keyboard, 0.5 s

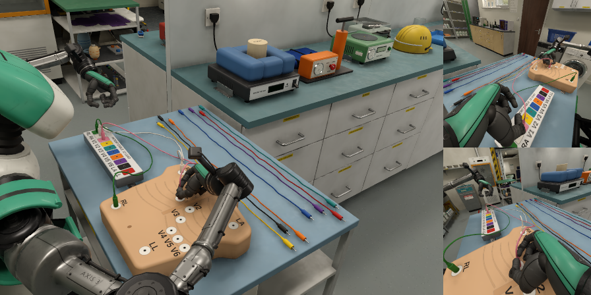R -83 601 730, -69 73 6, 9 -1 100, 0, tips 20 37 104, 19 56 105, 7 43 73, -10 40 65, -22 39 59. L -367 549 1071, 1 74 -68, -100 1 0, 5, tips 18 -32 106, 18 -61 107, 7 -43 74, -10 -40 66, -21 -39 60. Base. Camera 1523, 3 53 84, 100 -5 0

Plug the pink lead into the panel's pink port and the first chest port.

R> r16 thumb -1 -11 3 index -2 11 4 middle 0 0 2 ring 0 0 2 little 0 -1 2
